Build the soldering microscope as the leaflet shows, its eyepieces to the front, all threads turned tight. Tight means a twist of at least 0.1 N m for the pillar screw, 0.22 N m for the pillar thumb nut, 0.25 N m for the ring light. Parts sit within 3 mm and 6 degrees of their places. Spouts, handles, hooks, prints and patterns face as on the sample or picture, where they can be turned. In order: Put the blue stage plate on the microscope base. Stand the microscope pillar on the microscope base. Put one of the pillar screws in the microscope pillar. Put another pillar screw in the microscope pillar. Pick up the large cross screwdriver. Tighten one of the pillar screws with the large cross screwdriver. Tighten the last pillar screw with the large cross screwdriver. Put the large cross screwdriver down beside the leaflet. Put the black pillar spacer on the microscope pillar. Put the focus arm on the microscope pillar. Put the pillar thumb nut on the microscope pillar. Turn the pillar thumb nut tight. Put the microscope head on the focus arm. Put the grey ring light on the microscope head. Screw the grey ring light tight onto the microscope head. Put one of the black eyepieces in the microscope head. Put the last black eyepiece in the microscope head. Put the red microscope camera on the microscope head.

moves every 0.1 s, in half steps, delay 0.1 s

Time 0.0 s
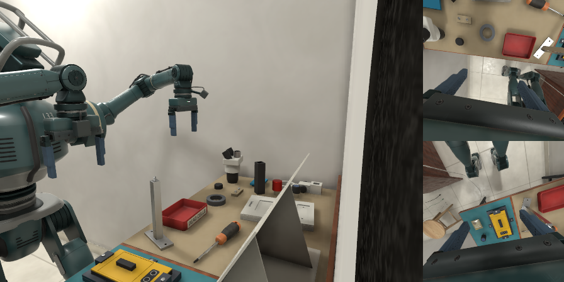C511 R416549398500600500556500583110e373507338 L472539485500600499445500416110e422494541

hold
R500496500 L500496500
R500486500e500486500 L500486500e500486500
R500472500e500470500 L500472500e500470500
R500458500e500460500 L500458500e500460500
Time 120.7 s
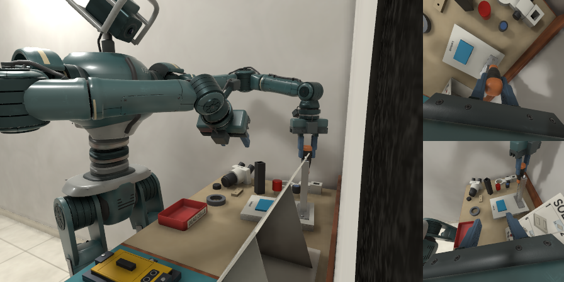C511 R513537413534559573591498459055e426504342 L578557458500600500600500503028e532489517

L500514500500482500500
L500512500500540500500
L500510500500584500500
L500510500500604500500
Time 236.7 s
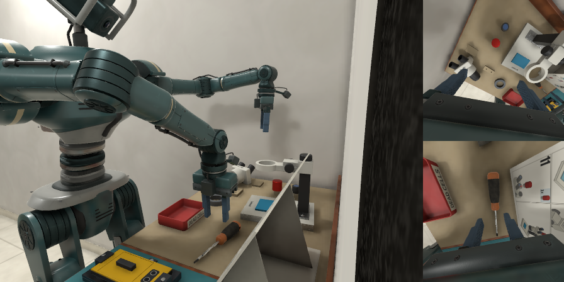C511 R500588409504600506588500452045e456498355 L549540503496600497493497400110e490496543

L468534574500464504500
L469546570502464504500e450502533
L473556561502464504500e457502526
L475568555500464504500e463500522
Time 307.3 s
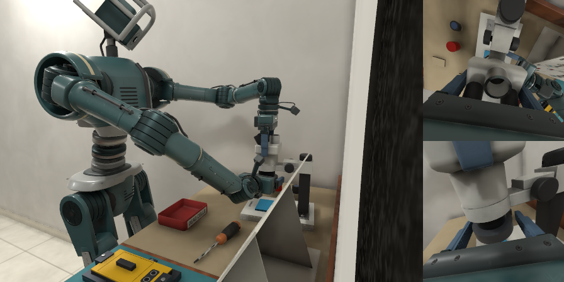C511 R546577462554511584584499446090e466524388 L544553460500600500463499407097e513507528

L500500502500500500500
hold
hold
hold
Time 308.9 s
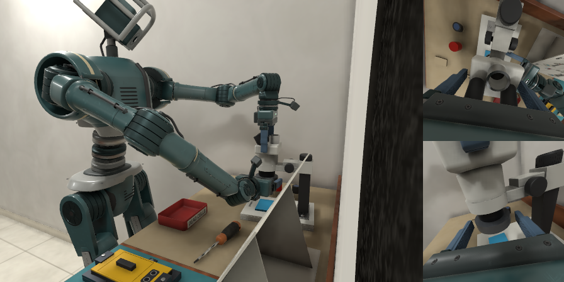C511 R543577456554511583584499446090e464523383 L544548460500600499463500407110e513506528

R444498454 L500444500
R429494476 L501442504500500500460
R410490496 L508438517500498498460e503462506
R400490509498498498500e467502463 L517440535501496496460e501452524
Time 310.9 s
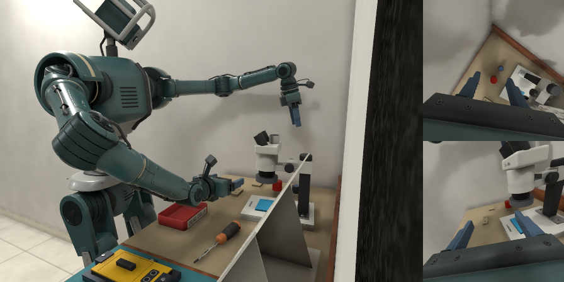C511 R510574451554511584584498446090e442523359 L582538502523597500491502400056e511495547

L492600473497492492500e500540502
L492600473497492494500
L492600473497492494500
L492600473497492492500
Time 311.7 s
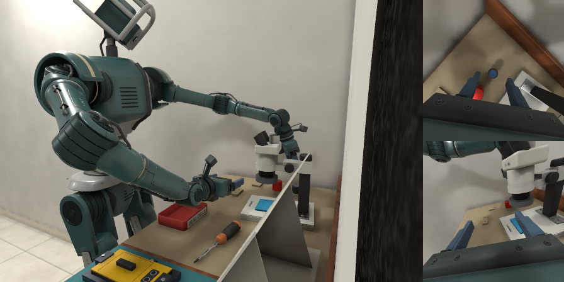C511 R511574451554511584584498446090e442523359 L580581490533594501503500400056e509515544

L504538499
hold
hold
hold
L502500500
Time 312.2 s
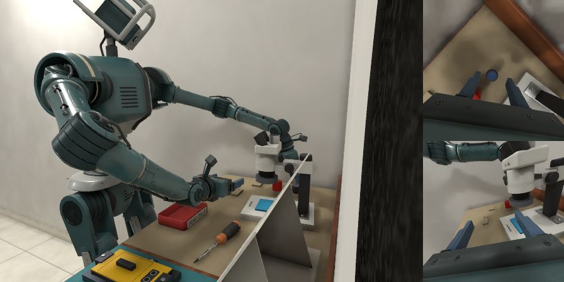C511 R510574451554511584584498446090e442523359 L580588490534594501504499400056e509519540

hold
L502510500
L504528503
L506542503500500500490
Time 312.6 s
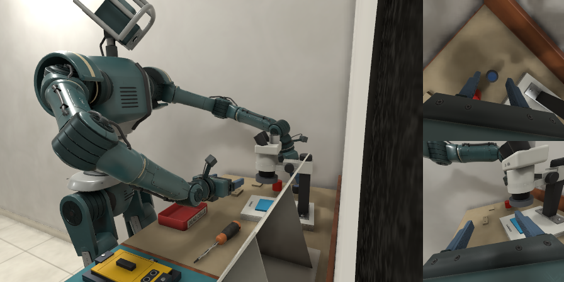C511 R510574451554511584584498446090e442523359 L581589490534594501504499400056e509519540

L506544501
L506538501
L506534501
L506524501
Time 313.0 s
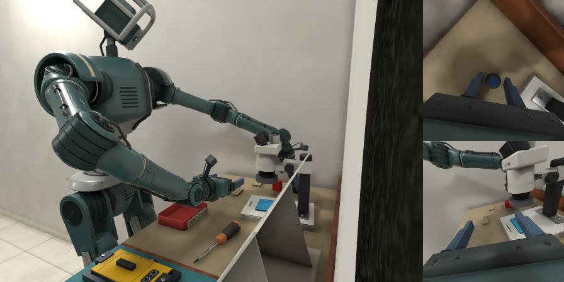C511 R511574451554511584584498446090e442523359 L582598490534594501504499400046e508524536

L502512500
hold
hold
L500500500500500500460
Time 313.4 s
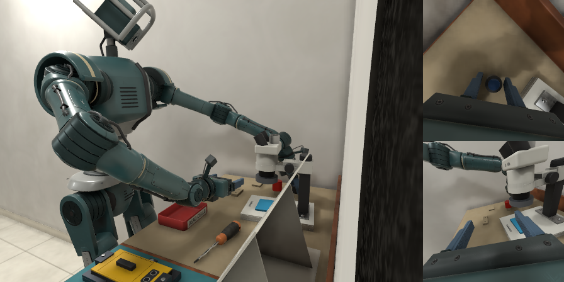C511 R510574451554511584584498446090e442523359 L583600490534594501504499400046e508525534

L500500500502500500460
L500500500500500500460
L500500500500500500464
L500500500
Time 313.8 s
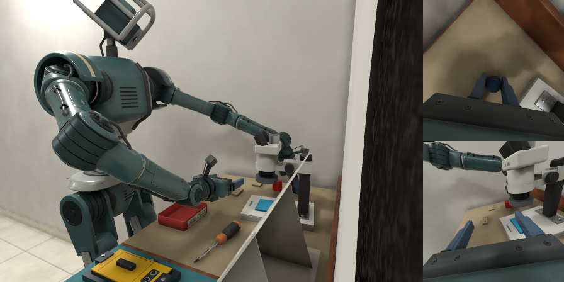C511 R511574451554511584584498446090e442523359 L583600490534594501504500400030e508525534

hold
hold
hold
R491500475 L500488500
R485500449 L500474500
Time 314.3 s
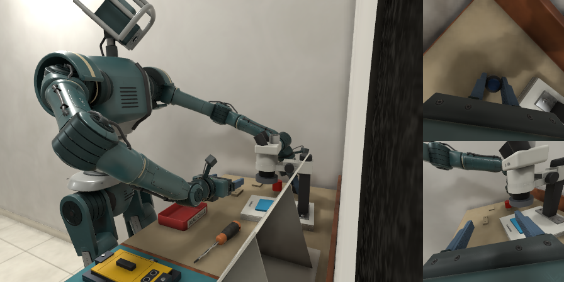C511 R510574451553511584584498446090e442523359 L583600490534594501504500400030e508525534

R479502435 L502456500498498498500
R477502432 L504442501499496496500
R480500439 L512420502497496494500e508460529
R486500452 L516400502493494491500e509450536
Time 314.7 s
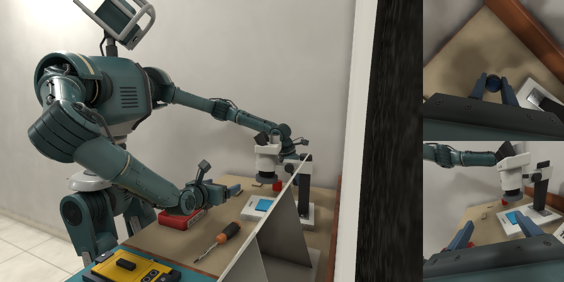C511 R506574437554511584584498446090e437518354 L583590491536593501506499400030e509522538

R492502473 L518390504493492489500
L516390504493492489500
L518388502494494487500
L518388504494494487500
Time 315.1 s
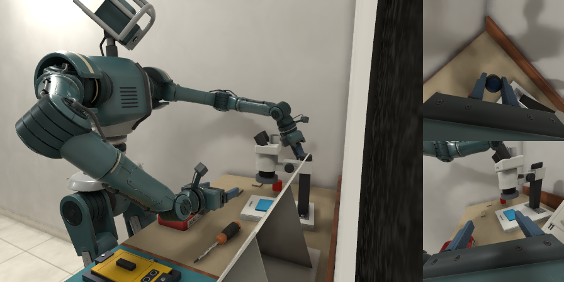C511 R504574432554511584584498446090e434515352 L587567491544590498510493401030e510512545

L518388504494492487500
L518388502493492489500e503454508
L518390502493494489500e503452505
L520390505494494487500e501456504
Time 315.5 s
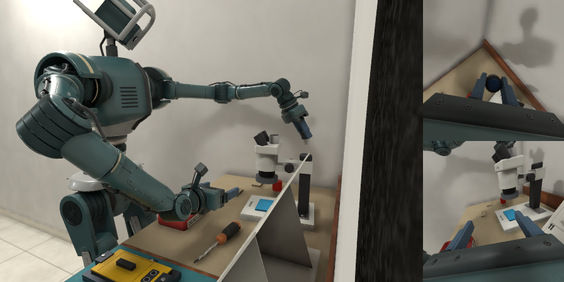C511 R504574432554511584584498446090e434515352 L591542492552586496515487402030e510503548

L520386505492492487500e502458498
L518386504492492487500e500456498
L518386502494492487500
L518388504493492489500
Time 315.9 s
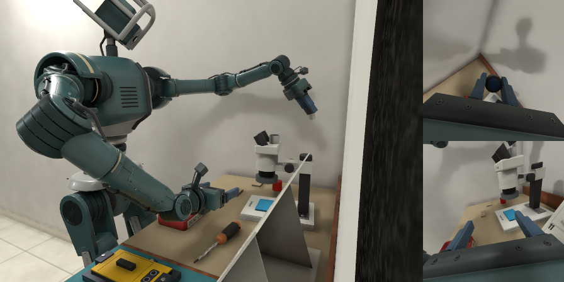C511 R504574432554511584584498446090e434515352 L594518493560580495518480404030e511494549

L518388504493494489500
L518386504494494487500
L514388500494492487500
L507388495494492487500e493446475
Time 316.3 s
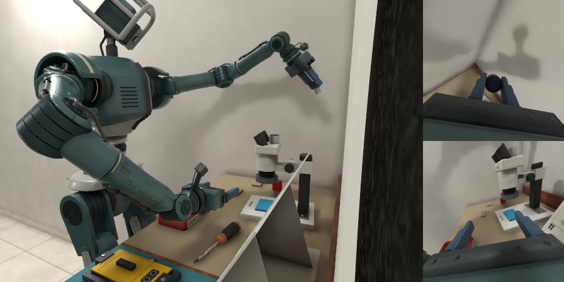C511 R504574432554511584584498446090e434515352 L598494494566574494521474406030e511484545

L494388487495494489500
L481390479495496491500
L464404465497496494500
L454412455
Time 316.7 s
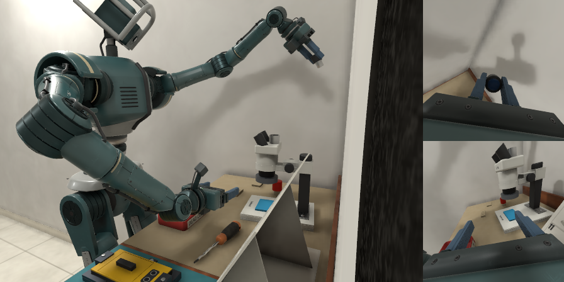C511 R504574432554511584584498446090e434515352 L595471491572570494523468408030e509473539

L441420448
L435428445
L433434444500500498500e478454467
L431436444
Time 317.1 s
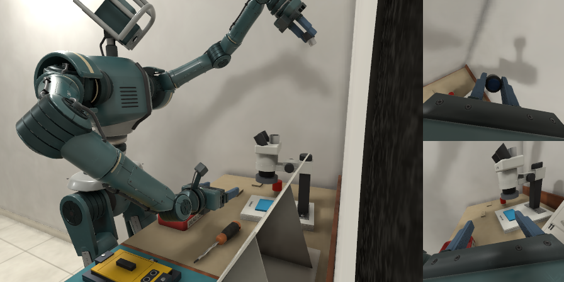C511 R504574432554511584584498446090e434515352 L582455479572569495523468408030e506464531

L425444443
L421460445
L423506457
L429554474
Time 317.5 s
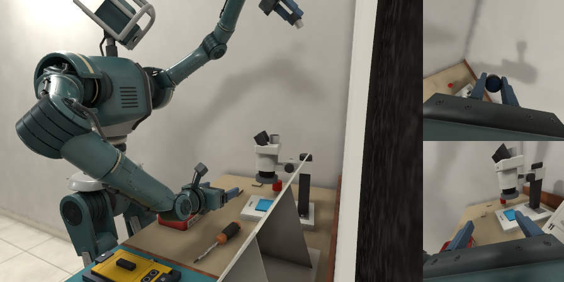C511 R504574432554511584584498446090e434515352 L566445468573568495523468408030e501455523

L444590494498500502500e527544552
L458604508e527552556
R500500500 L464610513e523556552
L466610512e518554547
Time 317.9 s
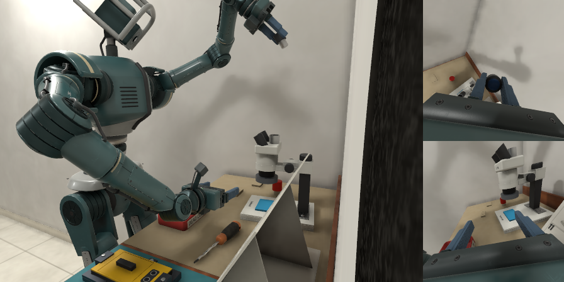C511 R504574432554511584584498446090e434515352 L555463467573568494523467408030e506463532

L466608512e508536547
L466608514502500502500e504532543
L464606513e505538535
L464606511
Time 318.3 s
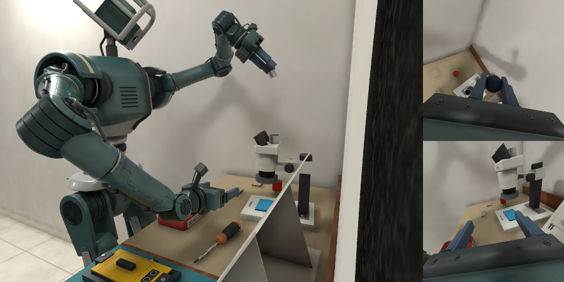C511 R504574432554511584584498446090e434515352 L547486469573568495523468408030e508472543

L466606512500500502500
L466606512
L466604512
L466602510e502542512
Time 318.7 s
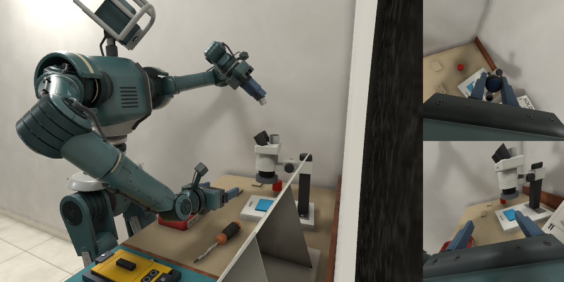C511 R504574432554511584584498446090e434515352 L540509472573568495524468408030e510483548

L477588505
L492568503
L498540502
L500514500
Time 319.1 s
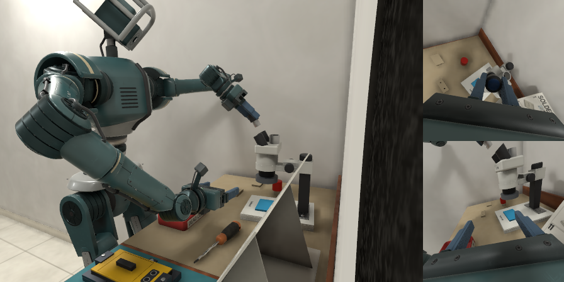C511 R504574432554511584584498446090e434515352 L537526473573568495524468408030e510492550

hold
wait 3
L502498500
hold
L500498500
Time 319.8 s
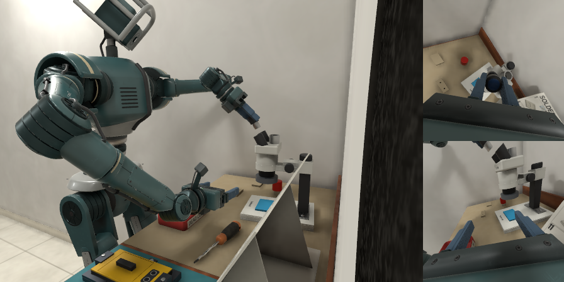C511 R504574432554511584584498446090e434515352 L537526473573568495524468408030e510493550

hold
hold
L508510497
L515520494500500498500
L515520496
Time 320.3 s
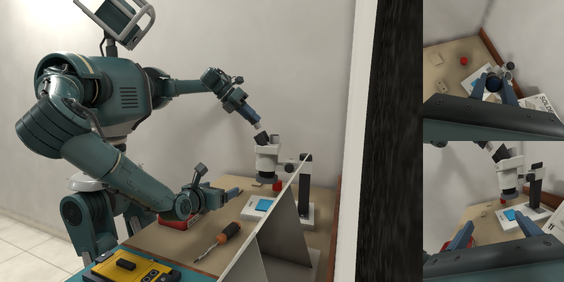C511 R504574432554511584584498446090e434515352 L538528472573568495524468408030e510493550

L511518495
L511520495
L511524495
L513522496
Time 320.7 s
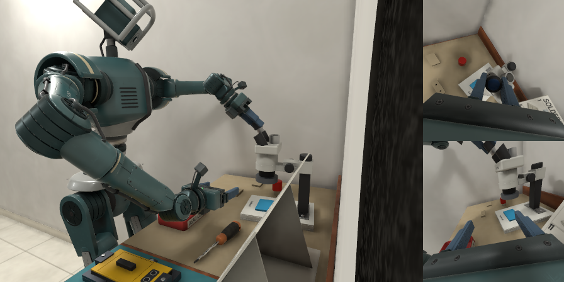C511 R504574432554511584584498446090e434515352 L541532471573568495524468408030e511496549

L509516495
L504508499
hold
hold
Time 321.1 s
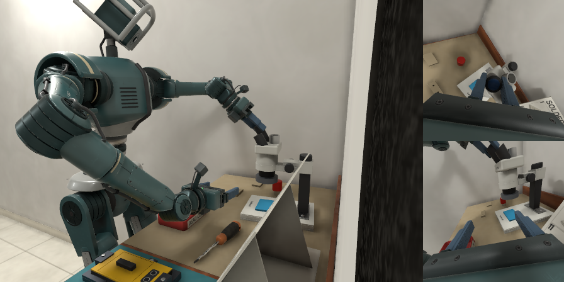C511 R504574432554511584584498446090e434515352 L542535471573568495523467408030e511497548

L500502500500500500514
hold
hold
hold
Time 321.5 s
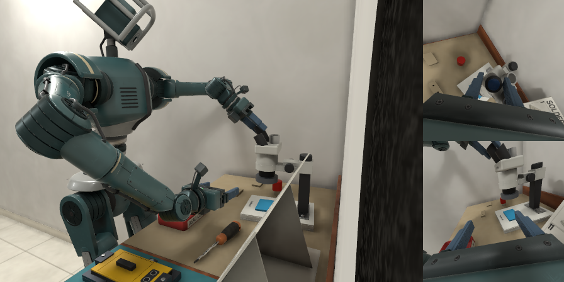C511 R504574432554511584584498446090e434515352 L542535471573568495523467408044e511498548

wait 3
Re480518497
Re468530496
R500500498e466532495
Re470530498
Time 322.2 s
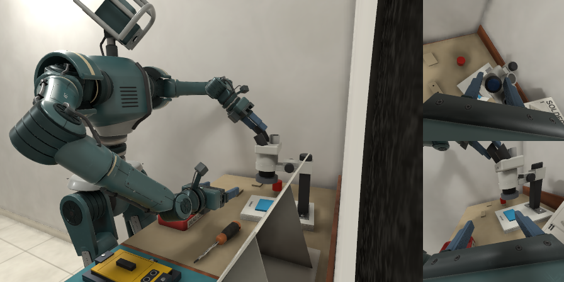C511 R504574432553511584584498446090e431518351 L542535471573568495523467408044e511497548

R502498498e472526498
Re474526500
R500500498500502500500
hold
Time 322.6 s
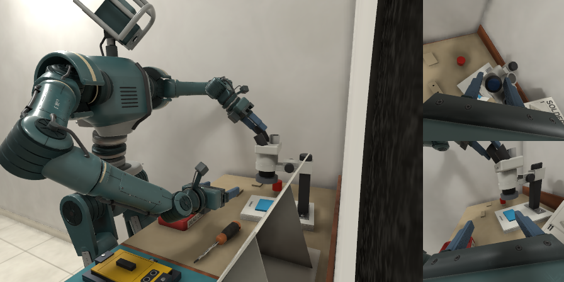C511 R504574432553512584585498447090e425524351 L542535471573568495523467408044e511497548

hold
hold
R490502485499506508466 L492492501
R480502469498514516500e470472480 L480480501
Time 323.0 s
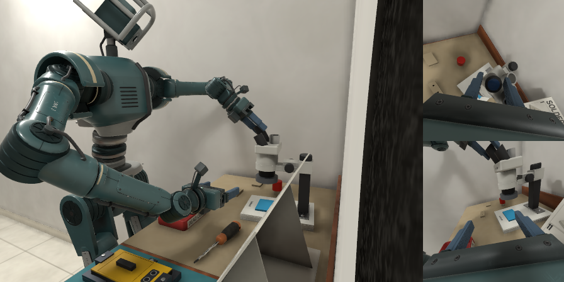C511 R504574432554512583584498446090e424525351 L542535471573568495523467408044e511497548

R472502456497520522500e463460475 L471472502
R470504452497522524500e455462476 L466474499e501480492
R467504447496524526500 L452494496501500504500
R467504447497524526500 L439518490501500508500
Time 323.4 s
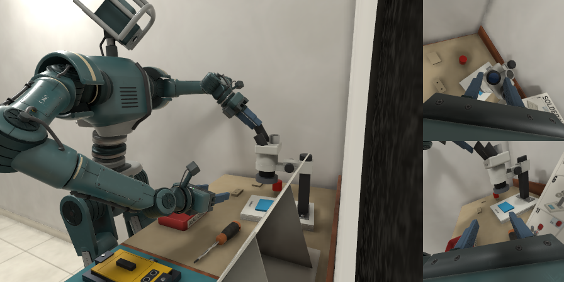C511 R499575423562522575575509435063e416518347 L537530471573568494523467408044e511495548

R465504445496524528500 L430548482502500514500
R467504447494524527500 L426566478502500516500
R467504447495524525500 L425576476502500518500e506536452
R465504447496524526500 L422578477502498518500
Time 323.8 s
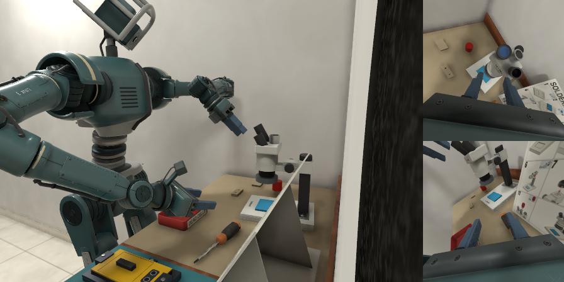C511 R492575412569537562559520422056e403512343 L522539467567574495526471408044e512499541

R463504447496524526500 L420578477502500518500
R465504447496524526500 L421576475502500518500
R465506447496524528500 L421576475502500518500
R463504445494524527500 L421576475500500518500e486554452
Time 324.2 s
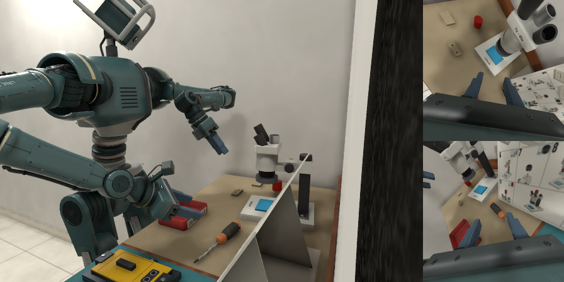C511 R484576400571552548540527412056e392506343 L506555462557582496530475408044e512509530

R463504447494524527500 L422574477500500518500e484552457
R463504448496524526500 L424572478502500516500e482552457
R461504446496524526500 L430566478502500516500
R461502446496524526500 L444552482500500512500
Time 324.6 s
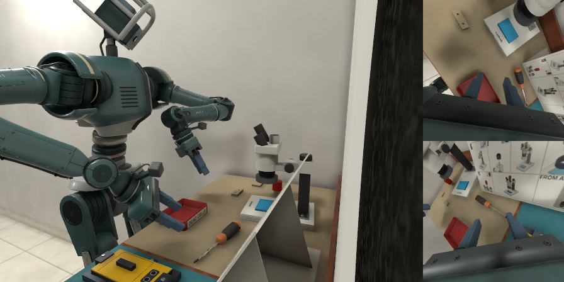C511 R476577389566567533517530406056e382500344 L489571457546589497533480408044e509521519

R463502447496524526500 L469530492
R461504446494526527500 L488512496499500504500
R461504444495526525500
R461504444495526524500
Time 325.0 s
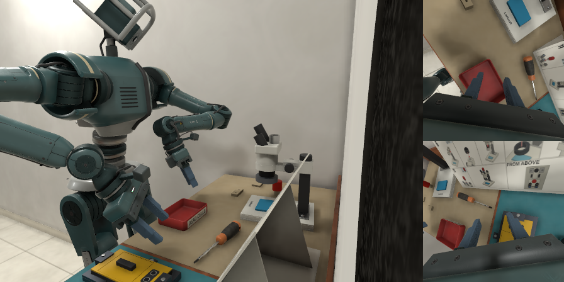C511 R468578377557580519493528404056e374497347 L481579455541591497534482408044e506527515

R459506444493528521500e474498511
R461508446491530519500e476502511 Le500502500
R461510446490530517500
R461512444490532515500
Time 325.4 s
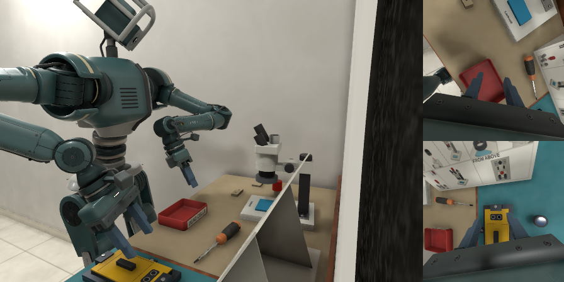C511 R459579365546589505470521407056e368497349 L481579455540592497534482408044e506528515

R461516446490532515500
R463514447488532513500
R463516447486532510500
R465522449486532510500
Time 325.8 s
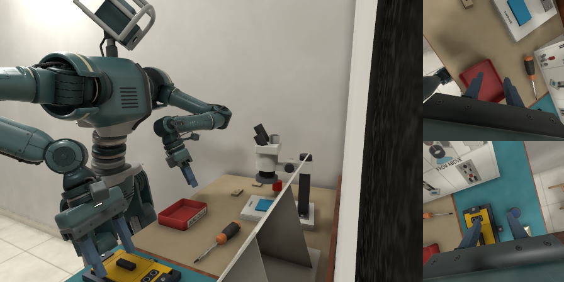C511 R451582354535593488447510416056e366496350 L481579455540592497534482408044e506527515

R476536456491526509500
R488546470493516505500
R496534483496508501500
hold
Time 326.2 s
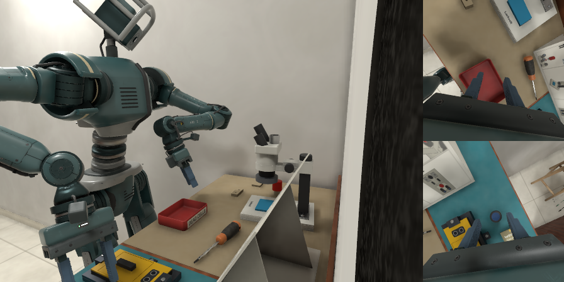C511 R445589345526593476432500427056e368496349 L481579455540592497534482408044e506527515

hold
hold
hold
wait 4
R500528500502500500490
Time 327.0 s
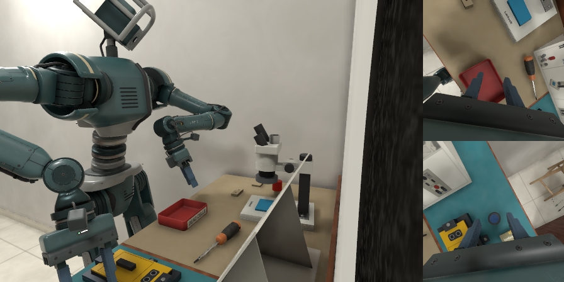C511 R445590344526593475431500427056e369497348 L481579455540592497534482408044e506527515

R500554500502500502500
R502560498 L500502500
R505548497
R502528498
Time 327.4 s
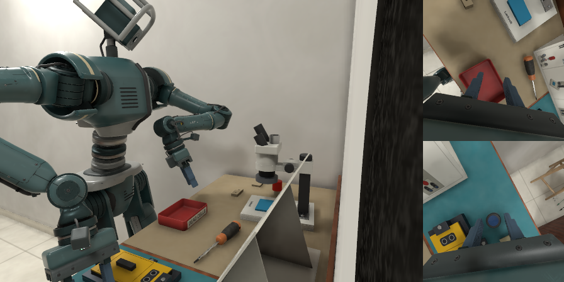C511 R445599344525594475431499427046e375499346 L481579455540592497534482408044e506528515

hold
hold
R500498500500500500460
R500500500500500500460
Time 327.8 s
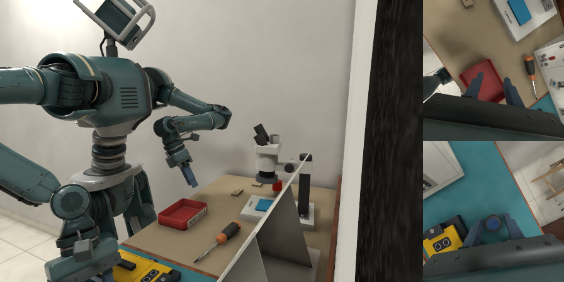C511 R446602344525594475431499427046e378500345 L481579455540592497534482408044e506528515

R500500500500500500460
R500500500500500500466
hold
hold
